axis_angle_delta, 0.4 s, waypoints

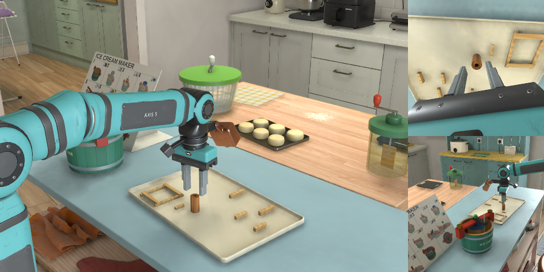R 587 2 75, 0 0 -100, 0 100 0, 40. Camera -324 -693 691, 75 54 -38, 58 -81 -1

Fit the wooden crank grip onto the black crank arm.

position: 0.0 0.1 -3.5; rotation: 0.00 0.15 0.99 0.5
